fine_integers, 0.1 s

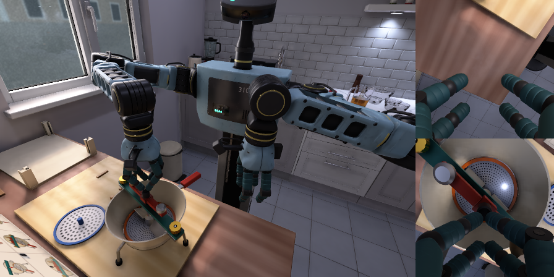R 474 -94 1067, 0 0 -100, 50 -87 0, 2, tips 19 -9 131, 19 8 131, -19 7 132, -19 -7 132. L 402 154 1094, 0 0 -100, -90 -44 0, 34, tips 19 25 131, 19 -25 131, -19 -25 131, -19 25 131. Base. Camera 751 203 1422, -78 -36 -51, -44 90 4
47381,-9380,106704,30346,8089,11,169,1856,-940,13134,1857,848,13125,-1857,681,13160,-1857,-708,13181,40207,15398,109441,26621,-16659,-74,3403,1860,2491,13072,1857,-2532,13101,-1857,-2485,13092,-1857,2473,13105,0,0,0

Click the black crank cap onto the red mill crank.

47364,-9364,106348,30345,8090,8,0,1856,-389,12973,1857,144,12919,-1857,34,12907,-1857,11,12898,40206,15385,109443,26630,-16664,-81,3421,1923,2518,13140,1857,-2534,13095,-1857,-2522,13070,-1857,2510,13112,5,-1,-1
